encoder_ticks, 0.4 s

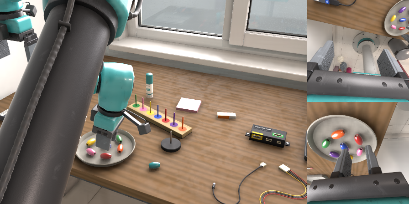R joints -22 58 98 -13 29 -63, 617 28 68, -3 22 -98, -99 -12 0, 32. L joints -6 30 102 -25 53 22, 618 279 277, 0 0 -100, 0 -100 0, 94. Camera 28 -360 584, 80 34 -50, 39 -92 -1
1795,2708,3161,1902,2377,1333,32,1983,2392,3204,1761,2651,2296,94

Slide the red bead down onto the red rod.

1804,2736,3119,1964,2420,1126,32,1983,2392,3204,1761,2651,2296,94
